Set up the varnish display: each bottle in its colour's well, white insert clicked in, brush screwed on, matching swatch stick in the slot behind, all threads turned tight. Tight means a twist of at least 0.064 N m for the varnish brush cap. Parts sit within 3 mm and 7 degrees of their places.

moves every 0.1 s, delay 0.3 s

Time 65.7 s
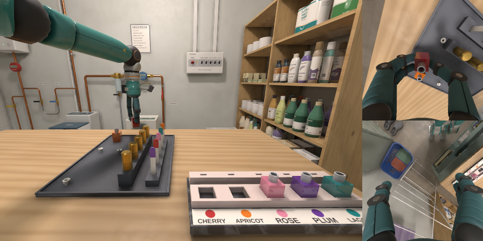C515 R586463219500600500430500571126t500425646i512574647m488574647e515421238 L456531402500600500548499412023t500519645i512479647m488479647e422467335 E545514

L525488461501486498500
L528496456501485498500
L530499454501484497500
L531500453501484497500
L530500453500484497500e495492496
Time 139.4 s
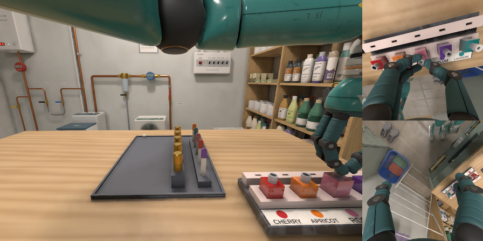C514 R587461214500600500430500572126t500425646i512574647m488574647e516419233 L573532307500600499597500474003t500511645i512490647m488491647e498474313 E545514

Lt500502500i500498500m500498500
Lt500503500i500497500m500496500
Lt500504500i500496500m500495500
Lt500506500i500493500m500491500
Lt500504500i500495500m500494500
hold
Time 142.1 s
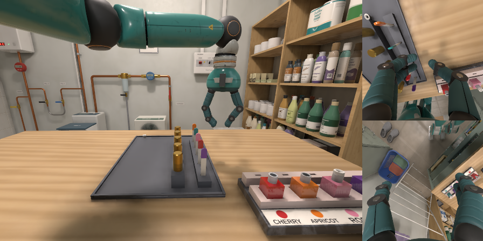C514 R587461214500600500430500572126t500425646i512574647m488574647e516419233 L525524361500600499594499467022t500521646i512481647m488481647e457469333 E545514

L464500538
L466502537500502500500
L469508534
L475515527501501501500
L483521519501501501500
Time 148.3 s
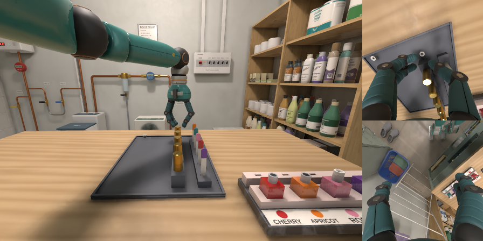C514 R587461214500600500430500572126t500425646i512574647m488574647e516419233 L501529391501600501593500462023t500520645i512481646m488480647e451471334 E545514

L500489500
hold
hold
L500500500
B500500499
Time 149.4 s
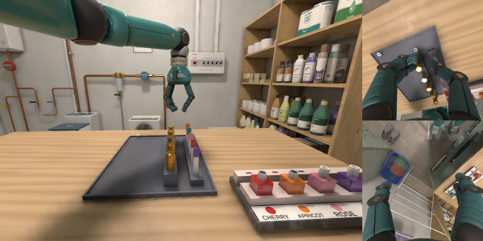C514 R587466215500600500434500575126t500425646i512574647m488574647e516424238 L509525396501600501591499458023t500520645i512481646m488480647e454472340 E545514

B504485436
B503487444
B503490456
B502494472
hold
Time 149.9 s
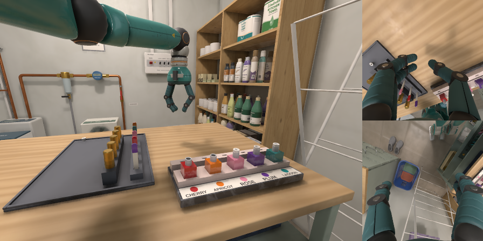C515 R590467212500600500433500574126t500425646i512574647m488574647e519424235 L510525392500600501591500459022t500520645i512481646m488481647e456472336 E545514

hold
hold
hold
hold
hold
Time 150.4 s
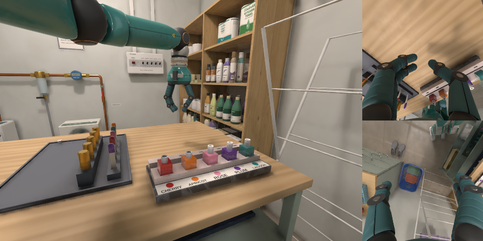C514 R588463216500600500430500571126t500425646i512574647m488574647e518420234 L501522392501600501593500463022t500520645i512481646m488481647e453468334 E545514

hold
hold
L494493500500499500500
L485487500500498500500
L469488499500496500500
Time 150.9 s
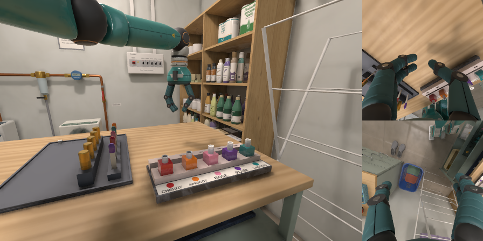C514 R589463215500600500430500571126t500425646i512574647m488574647e518421234 L502522391501600501593500463022t500520645i512481646m488481647e453468334 E545514

L455496498500494500500
L447500499500493500500
L446500499499493500500
L446500499499493500500
L446500499500493500500
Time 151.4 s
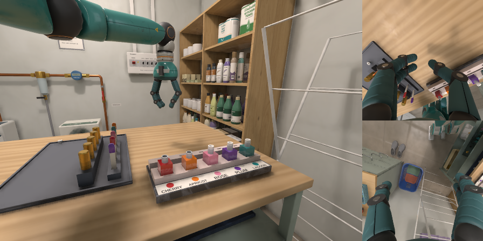C514 R589463215500600500430500571126t500425646i512574647m488574647e518421234 L481518391500600501596500472022t500520645i512481646m488481647e435466333 E545514

L445499499500493500500
L446499499500493500500
L447501499500493500500
L448503499500494500500
L453509499499495500500
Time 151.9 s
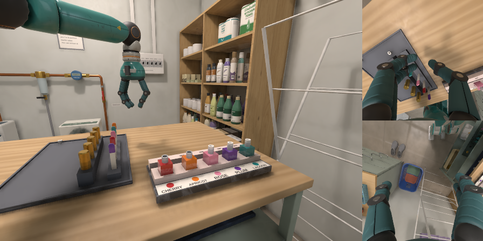C514 R589463215500600500430500571126t500425646i512574647m488574647e518420234 L455518391500600501599500484022t500520645i512481646m488481647e414461327 E545514

L460515499499495500500
L470521499500496500500
L478524500500497500500
L486525500500498501500
L491525500
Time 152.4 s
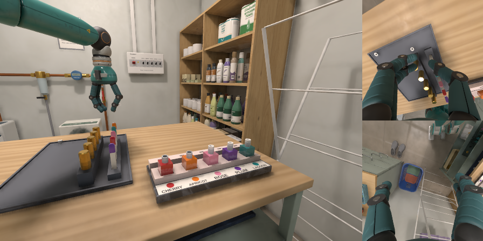C514 R589463215500600500430500571126t500425646i512574647m488574647e518421234 L432525390501600501600499493022t500520645i512481646m488481647e404459321 E545514

L495523499
L497521500
L499519500
L500516500
L500509500
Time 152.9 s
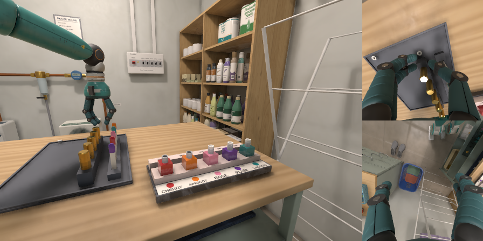C514 R589463215500600500430500571126t500425646i512574647m488574647e518421234 L427537390500600500600500495022t500520645i512481646m488481647e403462321 E545514

hold
hold
hold
L497506499500499499500
L495513498499499499500
L496517498
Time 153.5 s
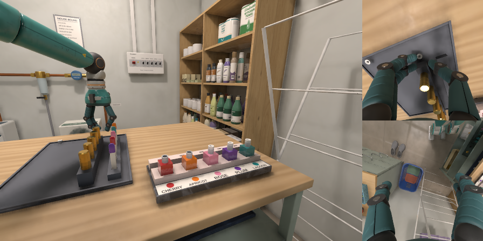C514 R589463215500600500430500571126t500425646i512574647m488574647e518421234 L427542390500600501600500495022t500520645i512481646m488481647e403464322 E545514

L499518500
L500517500
L500512500
L500506500
hold
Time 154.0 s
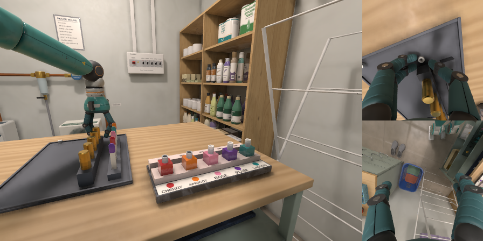C514 R589463215500600500430500571126t500425646i512574647m488574647e518421234 L426550390501600499600499496022t500520645i512481646m488481647e404467322 E545514

hold
Lt500496500i500503500m500504500
Lt500495500i500504500m500505500
Lm500505500
Lt500495500i500504500m500505500
Lt500495500i500504500m500505500
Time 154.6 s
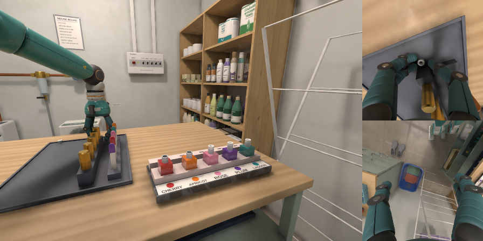C514 R589463215500600500430500571126t500425646i512574647m488574647e518421234 L426552390501600500600499496016t500517645i512484646m488484647e404468323 E545514

Lm500505500
Lt500495500i500504500m500506500
Lt500501500i500504501m500506500
Lt500499499i500501500m500502499
Lt500495498i500502499m500503498
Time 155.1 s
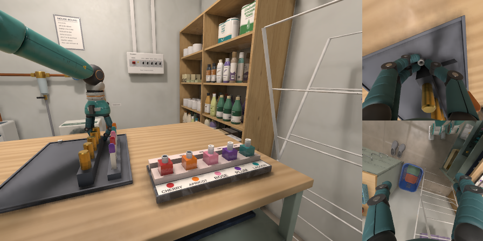C514 R589463215500600500430500571126t500425646i512574647m488574647e518421234 L426552390501600500600499496006t500512646i512488646m488490647e404468322 E545514

L500500500
L500494500t500494498i500502499
L500488500i500503499m500503499
L500482500m500504499
L501480500
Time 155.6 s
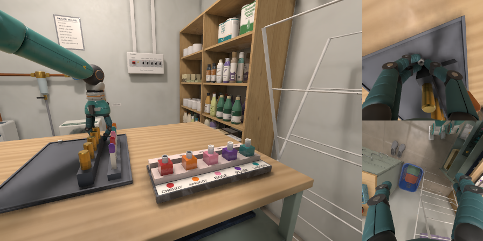C514 R589463215500600500430500571126t500425646i512574647m488574647e518421234 L426550390501600500600499496005t500511645i512488647m488490647e404467322 E545514

L501480500
L500484500
L499491500
hold
hold
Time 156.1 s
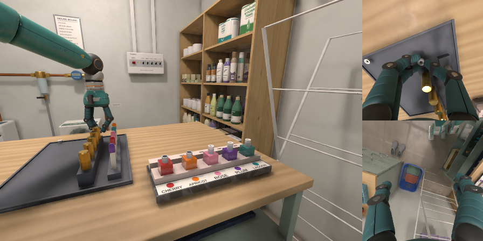C514 R589463215500600500430500571126t500425646i512574647m488574647e518421234 L426541390501600500600499496004t500511645i512488647m488491647e403463321 E545514

L501489500
L503476498
L510468493
L518468487
L529476480
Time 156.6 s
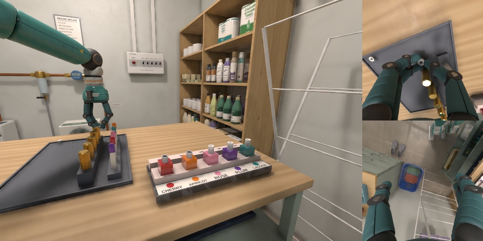C514 R589463215500600500430500571126t500425646i512574647m488574647e518421234 L427534389501600500600499496004t500511645i512488647m488491647e402461320 E545514

L538487474
L544496471
L546499469499500499500
L546500468
L546500468
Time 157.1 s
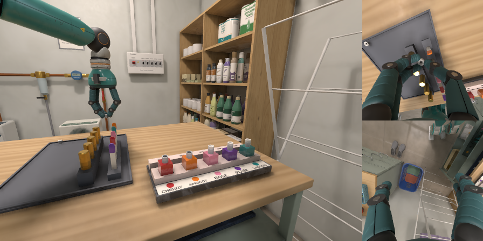C514 R589463215500600500430500571126t500425646i512574647m488574647e518421234 L442525378500600500600500496004t500511645i512488647m488491647e400455317 E545514

L546501469e510504508
L546501469e514504510
L547500468i500504498
L546499469
L545501468
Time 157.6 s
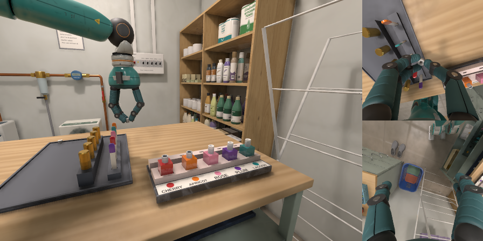C514 R589463215500600500430500571126t500425646i512574647m488574647e518421234 L469525359501600500600499496004t500511645i512488647m488491647e404456320 E545514

L546501468
L546501468
L546500469t500497499i500503499
L544500470i500502499
L541502471
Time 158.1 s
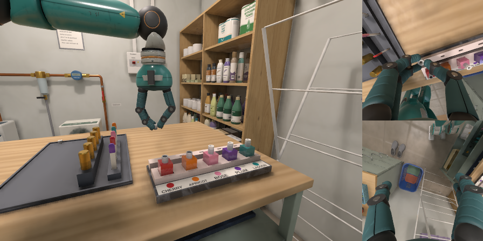C514 R589463215500600500430500571126t500425646i512574647m488574647e518421234 L493525342500600500600500496004t500511645i512488646m488491647e418463328 E545514

L528508480t500497499m500503498
L514512490
L504510497
hold
hold
